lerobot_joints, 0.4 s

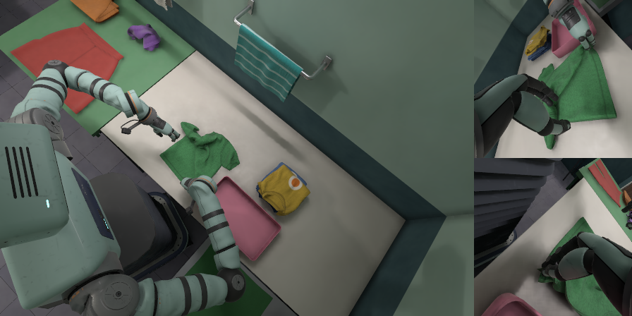R joints 60 39 -70 111 93 -77 -5, 350 -29 25, 6 -20 -98, -27 94 -21, 0, tips 12 34 105, 18 41 105, 3 40 106. L joints 21 64 -26 138 76 -75 36, 366 186 107, 1 0 -100, -68 74 0, 36, tips 13 -15 104, 18 -64 105, 4 -64 105. Torso joints 225. Base. Camera 323 -230 1037, 24 22 -95, 85 -52 10
{"right_j1.pos": 59.6, "right_j2.pos": 38.8, "right_j3.pos": -69.9, "right_j4.pos": 111.2, "right_j5.pos": 92.9, "right_j6.pos": -77.3, "right_j7.pos": -5.3, "right_grip.pos": 0, "right_thumb_x.pos": 12.0, "right_thumb_y.pos": 33.8, "right_thumb_z.pos": 105.1, "right_index_x.pos": 18.2, "right_index_y.pos": 40.5, "right_index_z.pos": 105.0, "right_middle_x.pos": 3.2, "right_middle_y.pos": 39.8, "right_middle_z.pos": 106.0, "left_j1.pos": 21.3, "left_j2.pos": 64.5, "left_j3.pos": -26.3, "left_j4.pos": 138.3, "left_j5.pos": 75.7, "left_j6.pos": -75.5, "left_j7.pos": 35.8, "left_grip.pos": 45, "left_thumb_x.pos": 12.5, "left_thumb_y.pos": -14.7, "left_thumb_z.pos": 104.5, "left_index_x.pos": 17.7, "left_index_y.pos": -63.7, "left_index_z.pos": 105.2, "left_middle_x.pos": 3.6, "left_middle_y.pos": -63.7, "left_middle_z.pos": 105.2, "t1.pos": 225.4, "forward.pos": 0.0, "left.pos": 0.0, "turn_left.pos": 0.0}

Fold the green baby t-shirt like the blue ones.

{"right_j1.pos": 59.7, "right_j2.pos": 38.9, "right_j3.pos": -69.9, "right_j4.pos": 111.3, "right_j5.pos": 93.0, "right_j6.pos": -77.4, "right_j7.pos": -5.2, "right_grip.pos": 0, "right_thumb_x.pos": 18.6, "right_thumb_y.pos": 72.0, "right_thumb_z.pos": 81.2, "right_index_x.pos": 14.1, "right_index_y.pos": 16.3, "right_index_z.pos": 90.2, "right_middle_x.pos": 5.4, "right_middle_y.pos": 25.0, "right_middle_z.pos": 97.3, "left_j1.pos": 20.9, "left_j2.pos": 62.2, "left_j3.pos": -28.8, "left_j4.pos": 137.0, "left_j5.pos": 77.8, "left_j6.pos": -73.6, "left_j7.pos": 24.8, "left_grip.pos": 40, "left_thumb_x.pos": 12.5, "left_thumb_y.pos": -18.6, "left_thumb_z.pos": 104.0, "left_index_x.pos": 17.7, "left_index_y.pos": -61.0, "left_index_z.pos": 104.7, "left_middle_x.pos": 3.6, "left_middle_y.pos": -62.6, "left_middle_z.pos": 105.1, "t1.pos": 224.9, "forward.pos": 0.1, "left.pos": -0.2, "turn_left.pos": 0.0}
